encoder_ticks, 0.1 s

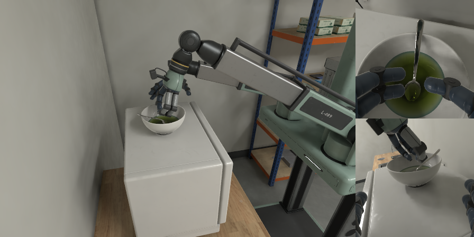R joints 12 105 190 78 -87 20, 702 -70 70, 30 93 -19, 94 -32 -8, 126, tips 0 -75 146, 12 74 147, -12 74 147. L joints -11 118 275 -9 -93 107, 759 75 70, 43 8 -90, 15 -99 -1, 22, tips 0 20 129, 12 -19 131, -12 -19 130. Torso joints 704. Camera 815 717 420, -15 -85 -51, -98 19 -3
2190,3238,190,2934,1053,2278,126,0,-75,146,12,74,147,-12,74,147,1927,3390,275,1946,987,3260,22,0,20,129,12,-19,131,-12,-19,130,704

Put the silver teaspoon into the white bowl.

2190,3238,190,2935,1053,2277,126,0,-75,146,12,74,147,-12,73,147,1941,3424,264,1967,967,3217,31,0,25,129,12,-24,130,-12,-24,130,704
